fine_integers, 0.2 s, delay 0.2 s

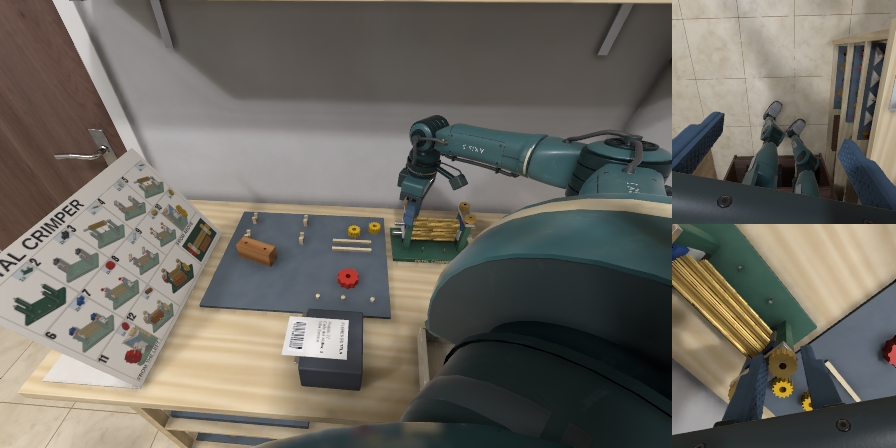R 390 -575 127, 0 0 -100, -30 95 0, 33. L 360 329 298, 0 0 -100, 49 -87 0, 110. Base. Head -42 41. Camera 92 -56 593, 56 -51 -66, -67 -74 0
39048,-57534,12734,4788,-31025,-32,3275,35975,32906,29846,30389,7925,51,11000,0,0,0,-7331,7152

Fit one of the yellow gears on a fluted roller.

39279,-57517,14319,4834,-30985,21,3275,35980,32901,29844,30389,7926,49,11000,10,5,2,-7331,7152
